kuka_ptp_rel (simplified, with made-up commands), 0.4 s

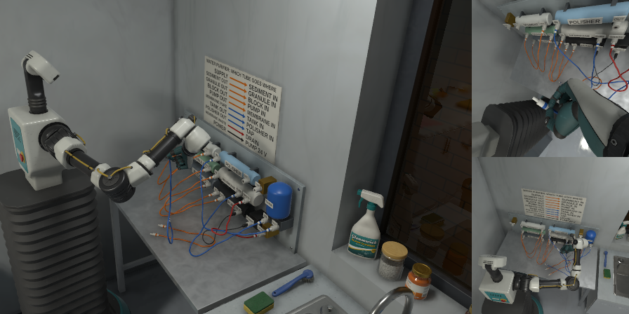R joints 32 79 93 127 -110 46, 337 -400 1224, -55 71 -44, 75 20 -63, 0, tips 17 36 108, 19 52 109, 7 45 63, -10 43 56, -22 42 51. Torso joints 397. Base. Camera -433 -1691 1970, 59 68 -44, 77 -64 5

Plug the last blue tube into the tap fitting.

PTP_REL {A1 -3.12, A2 -2.06, A3 -2.61, A4 -20.73, A5 1.66, A6 -2.35}
